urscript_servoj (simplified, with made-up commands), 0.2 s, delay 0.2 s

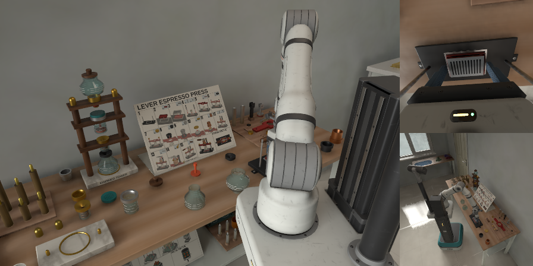R joints 109 45 110 0 26 -45, -106 -475 39, 0 0 -100, -90 -43 0, 96. Torso joints 539. Base. Camera 331 545 717, -9 -88 -47, -99 11 -2
servoj([1.9061, 0.7831, 1.9113, -0.0026, 0.4499, -0.7779])
rq_move(33)
set_torso([0.539])
set_base([0.000, 0.000, 0.0000])

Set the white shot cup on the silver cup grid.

servoj([1.9062, 0.7712, 1.9130, -0.0026, 0.4598, -0.7783])
set_base([0.000, 0.000, -0.0001])
